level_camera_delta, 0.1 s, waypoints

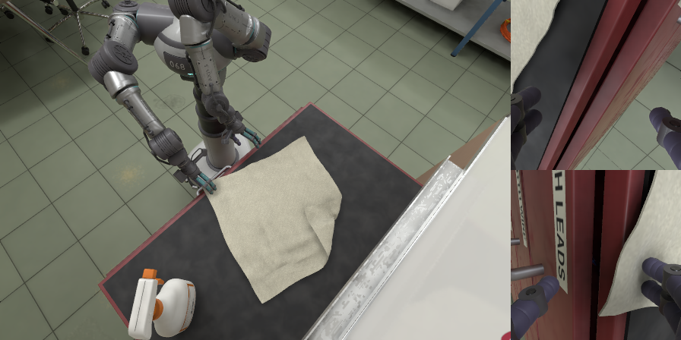R -135 715 281, 46 82 -33, 66 -57 -49, 48, tips 0 -28 96, 8 32 97, -8 32 96. L -16 691 411, 48 85 -21, -78 52 34, 64, tips 0 38 96, 8 -37 97, -8 -37 97. Camera 1609, 1 91 42, 100 -1 0

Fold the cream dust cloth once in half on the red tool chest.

R498500501500499500481t500503500i500493500m500493500 L500499500500500500501t500500500i500500500m500500500
